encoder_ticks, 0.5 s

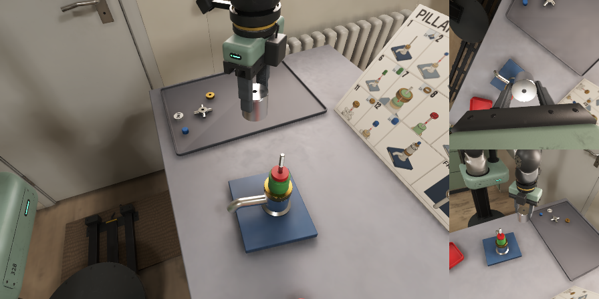R joints 0 40 9 65 -6 75 59, 668 51 239, 0 0 -100, 77 64 0, 48. Torso joints 481. Base. Camera 527 -292 530, 13 63 -76, 95 -31 -9
2054,2505,2155,2789,1976,2903,2715,48,481,0,0,2048

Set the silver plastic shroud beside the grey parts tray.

1947,2556,2151,2822,1970,2820,2824,38,481,0,0,2048
